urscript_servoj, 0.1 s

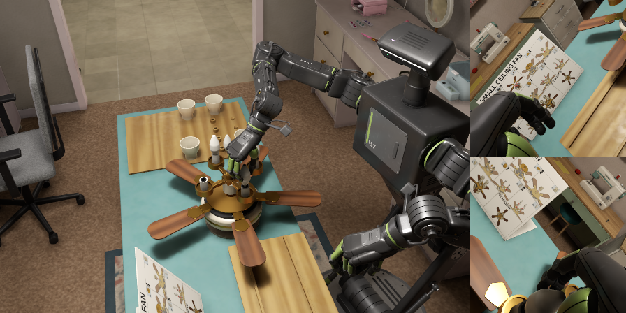R joints 109 49 -99 117 71 -69 62, 474 -143 277, 1 1 -100, 98 20 1, 26, tips 15 25 124, 25 66 125, 7 66 125, -10 43 56, -22 42 51. L joints 118 77 -92 102 107 -76 -6, 433 346 368, 0 -1 -100, -82 57 0, 48, tips 15 -15 124, 24 -78 125, 6 -79 126, -9 -40 66, -22 -39 60. Torso joints 461. Base. Camera 916 843 1220, -30 -72 -63, -91 41 -4
servoj([1.8993, 0.8519, -1.7351, 2.0421, 1.2452, -1.1985, 1.0874]) # right
rq_move(187) # right
set_thumb([0.015, 0.025, 0.124]) # right
set_index([0.025, 0.066, 0.125]) # right
set_middle([0.007, 0.066, 0.125]) # right
set_ring([-0.010, 0.043, 0.056]) # right
set_little([-0.022, 0.042, 0.051]) # right
servoj([2.0585, 1.3428, -1.6115, 1.7859, 1.8630, -1.3319, -0.1125]) # left
rq_move(126) # left
set_thumb([0.015, -0.015, 0.124]) # left
set_index([0.024, -0.078, 0.125]) # left
set_middle([0.006, -0.079, 0.126]) # left
set_ring([-0.009, -0.040, 0.066]) # left
set_little([-0.022, -0.039, 0.060]) # left
set_torso([0.461])
set_base([0.000, 0.000, 0.0000])

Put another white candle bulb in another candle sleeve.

servoj([1.9218, 0.7119, -1.7539, 2.0393, 1.1793, -1.4808, 1.5829]) # right
rq_move(226) # right
set_thumb([0.019, 0.046, 0.118]) # right
set_index([0.023, 0.055, 0.122]) # right
set_middle([0.006, 0.057, 0.122]) # right
set_little([-0.021, 0.041, 0.051]) # right
servoj([2.0584, 1.3448, -1.6113, 1.7864, 1.8635, -1.3320, -0.1138]) # left
set_thumb([0.015, -0.014, 0.124]) # left
set_little([-0.021, -0.039, 0.059]) # left
set_base([0.000, 0.000, 0.0004])
